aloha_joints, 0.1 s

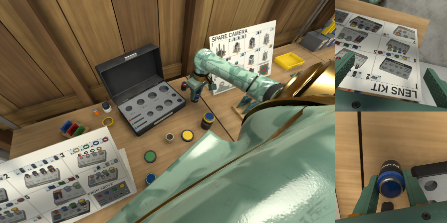R joints 6 51 -5 92 86 -109 40, 370 -487 877, 0 0 -100, 2 100 0, 37. L joints 79 62 -66 126 139 -131 94, 362 267 1127, 0 1 -100, 30 95 1, 110. Torso joints 419. Base. Head -42 55. Camera 94 -49 1446, 43 -38 -82, -67 -74 0
[1.385, 1.077, -1.149, 2.208, 2.422, -2.278, 1.632, 1.00, 0.107, 0.898, -0.083, 1.601, 1.503, -1.899, 0.705, 0.34, 0.419, 0.000, 0.000, 0.000, -0.734, 0.959]

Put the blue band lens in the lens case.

[1.384, 1.078, -1.149, 2.207, 2.421, -2.277, 1.631, 1.00, 0.242, 0.930, -0.172, 1.663, 1.624, -2.040, 0.767, 0.24, 0.419, 0.000, 0.000, 0.000, -0.732, 0.958]
